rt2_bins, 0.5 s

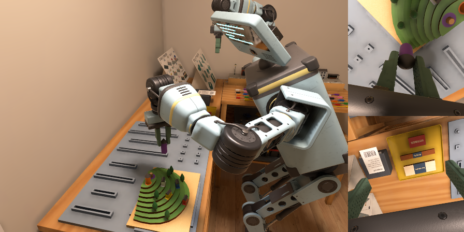R 352 -251 395, 0 0 -100, 0 100 0, 110. L 493 355 180, -1 -1 -100, 82 57 -1, 23. Base. Camera 288 1016 635, 21 -86 -46, -97 -23 -2

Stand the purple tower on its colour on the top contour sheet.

0 128 128 128 128 128 128 0 145 191 119 128 128 128 208 128 128 128
